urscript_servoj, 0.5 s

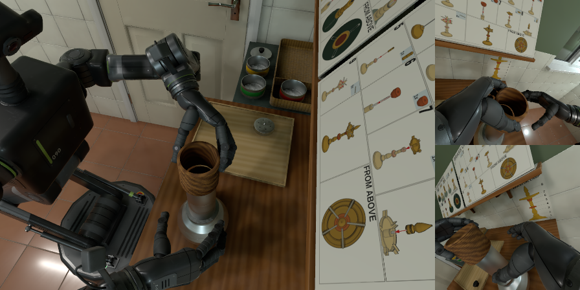R joints 95 63 -67 98 -60 43 -133, 555 -173 262, -6 91 -40, 100 7 1, 94, tips 15 -8 124, 21 102 125, 4 101 125, -13 102 121, -28 101 104. L joints 98 18 -49 97 63 -77 95, 540 -73 329, 4 -81 -58, -100 -6 2, 76, tips 15 -2 126, 21 -93 126, 5 -93 126, -12 -91 122, -27 -89 109. Torso joints 193. Base. Camera 643 -343 760, -14 58 -80, 97 26 2
servoj([1.6550, 1.1042, -1.1641, 1.7105, -1.0553, 0.7529, -2.3282]) # right
rq_move(5) # right
set_thumb([0.015, -0.008, 0.124]) # right
set_index([0.021, 0.102, 0.125]) # right
set_middle([0.004, 0.101, 0.125]) # right
set_ring([-0.013, 0.102, 0.121]) # right
set_little([-0.028, 0.101, 0.104]) # right
servoj([1.7070, 0.3158, -0.8524, 1.6916, 1.0972, -1.3433, 1.6581]) # left
rq_move(54) # left
set_thumb([0.015, -0.002, 0.126]) # left
set_index([0.021, -0.093, 0.126]) # left
set_middle([0.005, -0.093, 0.126]) # left
set_ring([-0.012, -0.091, 0.122]) # left
set_little([-0.027, -0.089, 0.109]) # left
set_torso([0.193])
set_base([0.000, 0.000, 0.0000])

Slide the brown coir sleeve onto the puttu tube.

set_index([0.021, 0.103, 0.125]) # right
set_middle([0.004, 0.102, 0.125]) # right
servoj([1.5802, 0.3569, -0.8854, 1.7937, 1.0148, -1.2862, 1.6837]) # left
rq_move(93) # left
set_thumb([0.016, -0.025, 0.126]) # left
set_index([0.020, -0.077, 0.126]) # left
set_middle([0.004, -0.085, 0.126]) # left
set_little([-0.027, -0.092, 0.108]) # left
set_base([0.000, 0.000, -0.0002])
